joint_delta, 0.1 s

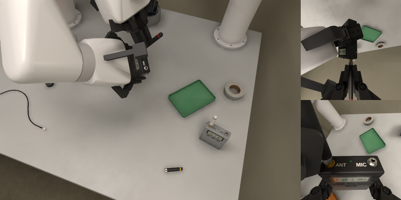R joints 16 21 10 107 44 80 -93, 409 22 186, -57 53 -62, 82 33 -47, 64. L joints 23 2 32 108 -29 84 -59, 405 42 283, 27 43 -86, -86 51 -1, 8. Camera 764 108 617, -52 -6 -85, -14 99 2

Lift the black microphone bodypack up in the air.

R495531505464493539492491 L497464498543500451479492
